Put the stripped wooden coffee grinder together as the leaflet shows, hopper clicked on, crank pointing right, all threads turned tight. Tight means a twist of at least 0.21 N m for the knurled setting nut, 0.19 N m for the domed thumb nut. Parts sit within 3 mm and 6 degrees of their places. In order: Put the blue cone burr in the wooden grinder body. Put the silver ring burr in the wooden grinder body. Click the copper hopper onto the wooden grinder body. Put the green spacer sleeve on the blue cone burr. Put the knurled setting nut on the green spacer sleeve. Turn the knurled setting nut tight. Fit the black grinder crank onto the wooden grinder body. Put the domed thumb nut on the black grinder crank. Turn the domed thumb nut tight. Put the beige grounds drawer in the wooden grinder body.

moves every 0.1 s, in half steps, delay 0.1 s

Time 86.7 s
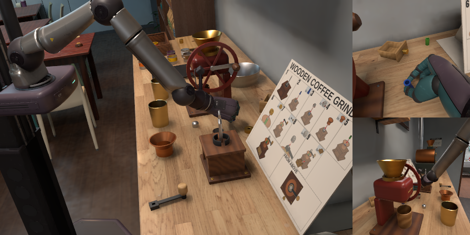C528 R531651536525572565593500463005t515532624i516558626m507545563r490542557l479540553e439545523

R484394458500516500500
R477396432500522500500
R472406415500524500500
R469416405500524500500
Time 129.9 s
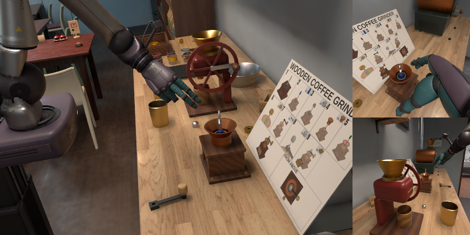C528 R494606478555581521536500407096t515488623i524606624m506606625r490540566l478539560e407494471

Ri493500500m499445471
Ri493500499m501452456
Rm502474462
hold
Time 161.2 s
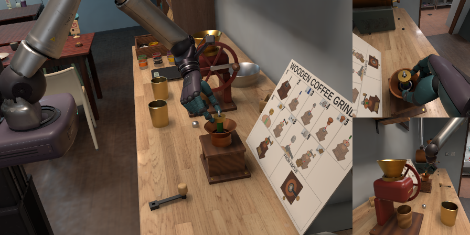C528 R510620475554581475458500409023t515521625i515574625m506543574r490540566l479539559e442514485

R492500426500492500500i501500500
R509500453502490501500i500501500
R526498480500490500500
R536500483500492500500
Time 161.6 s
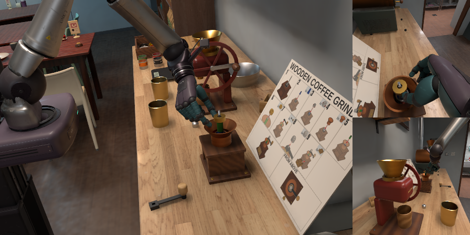C528 R509620466555581478463500407026t512517624i515573625m506543574r490540566l479539559e440511481

R539502473500494500500t505504500
R537502472500494500500t506507500
R543500509500494500500t505510499
R544498550500492500500t503511499
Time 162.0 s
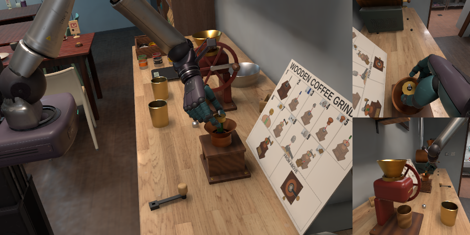C528 R516620463555581481467500406029t516515625i515573625m506543574r490540566l479539559e443513479

R520498556500492500500t501509499
R491498538500490500500t499500500
R466500530501490498500t498497500m500498500
R439502518500492500500m500499500
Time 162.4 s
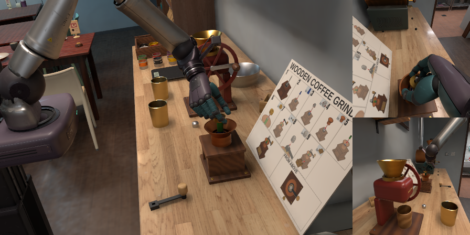C528 R519620470556581483472500404021t517524624i515575625m506544574r490540566l479539559e443513481

R431500525500492500500
R441500523500490500500i499493499
R465500480500492500500i500492499
R485500429500492500500
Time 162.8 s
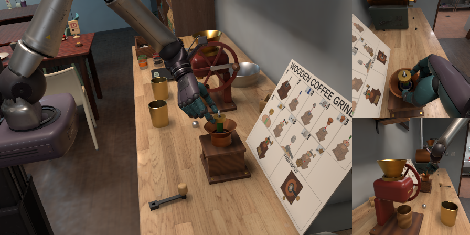C528 R509620474557581486477500403023t516521624i515574625m506544574r490540566l479539559e438510482

R505498426500492500500i500500501
R519498456500492500500
R530498486500492500500i500501500
R539500491500492500500
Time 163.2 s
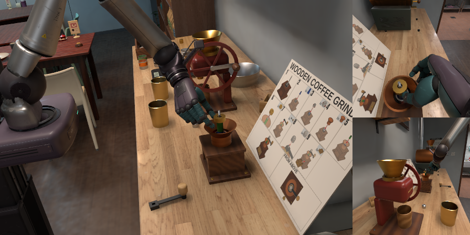C528 R510620465558581489482500402026t512518624i515573626m506543574r490540566l479539559e437508479

R541502481500492500500t505504501
R540500480500492500500t505506501
R538500518500494500500t505509500
R532498560500492500500t503511499
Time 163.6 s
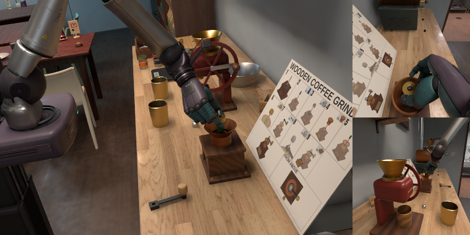C528 R517621464558581493487500401029t515514625i515573625m506543574r490540566l479539559e440510477

R509498561500492500500t501508499
R483500536501490498500t499500500
R462500521501490498500t498497500m500497499
R436502505500492500500
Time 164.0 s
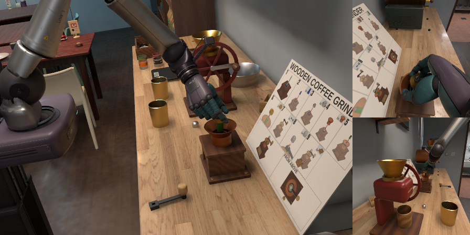C528 R518620471559581495491500400022t517523624i516576625m506544574r490540566l479539559e439510479

R427500509500492500500i499496500
R436500519500492500500i499492500
R462498516i500491499
R482500509i500496499
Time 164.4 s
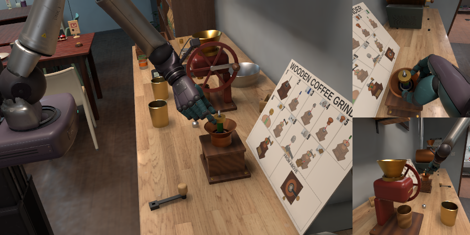C528 R508620473559581498496500400023t515521624i515574626m506543574r490540566l479539559e434507480

Ri500500499
Ri500502500
hold
hold
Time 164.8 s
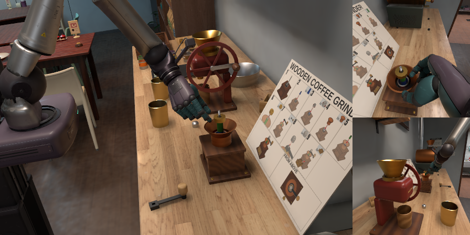C528 R507621474559581498497500400023t515520624i515573625m506543574r490540566l479539559e434506480

R506498454500496500500
R517498416500494500500
R523498422500492500500
R528500460502492501500
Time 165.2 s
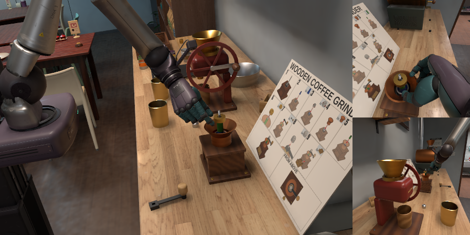C528 R509621465559581499499500400023t515520624i515573625m506543574r490540566l479539559e434506477

R531500492500492500500
R539500498500492500500
R543502491500492500500t505505500
R543500491500492500500t506507500
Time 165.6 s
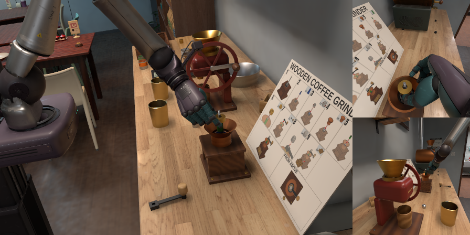C528 R515620465558581503505500400030t512513624i515573625m506543574r490540566l479539559e435507476

R534500527500492500500t505510500
R520498565499492497500t503512500
R496500563501492498500t502509499
R476498533501492498500t499500500
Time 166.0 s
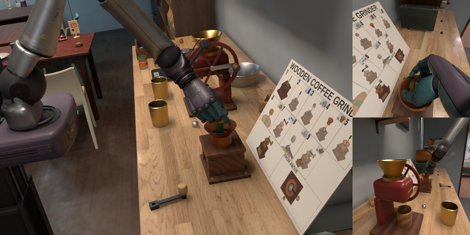C528 R518621470558581506509500400020t517524624i515573625m506545574r490540566l479539559e437508477

R459498510500492500500t498497500
R437500492500492500500t498496500i500498500
R426500495500492500500i499495500
R437500499500492500500i499492500
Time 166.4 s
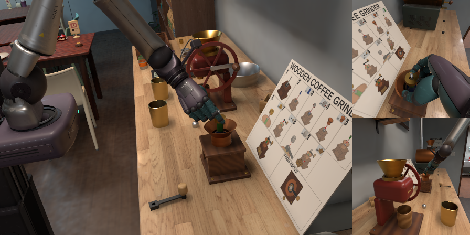C528 R511621471558581508514500401026t516521624i515580626m506543574r490540566l479539559e433505477

R476500467500492500500i500490499
R514500430500492500500i500496499
R533500434500492500500i500501500
R533498468500490500500
